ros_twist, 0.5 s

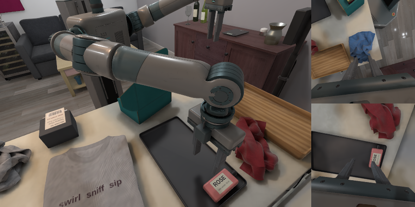R 818 -293 77, 0 0 -100, 94 -34 0, 64. L 607 224 261, 0 0 -100, -83 55 0, 40. Base. Camera 879 -567 504, -51 59 -62, 79 60 -7

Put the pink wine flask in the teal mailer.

right_twist: {linear: {x: 0.007, y: -0.001, z: -0.006}, angular: {x: 0.00, y: 0.00, z: 0.00}}
right_gripper: {position: 0.064}
left_twist: {linear: {x: 0.007, y: -0.001, z: -0.004}, angular: {x: 0.00, y: 0.01, z: 0.00}}
left_gripper: {position: 0.040}
cmd_vel: {linear: {x: 0.122, y: -0.015}, angular: {z: 0.000}}
